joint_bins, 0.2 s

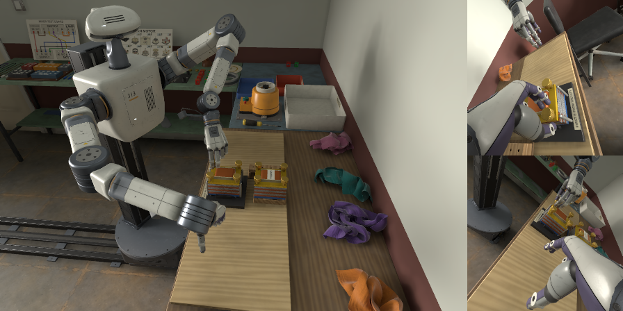R joints 91 34 -91 39 127 -101 -105, 628 -298 142, 0 1 -100, -41 91 1, 96, tips 15 -10 123, 24 103 125, 6 105 125, -10 40 66, -21 39 60. L joints 125 21 -130 121 62 -31 74, 463 -13 132, 2 -1 -100, -70 71 -2, 35, tips 15 -22 125, 24 -72 126, 6 -72 125, -10 -40 66, -21 -39 60. Torso joints 614. Base. Camera 963 -698 807, -41 68 -61, 86 50 -2

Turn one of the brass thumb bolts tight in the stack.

128 128 128 127 128 127 128 255 128 128 128 128 128 128 128 128 128 128 128 128 128 128 128 120 115 146 133 124 60 209 92 128 128 128 128 128 128 128 128 128 128 128 128 128 128 128 127 128 128 128
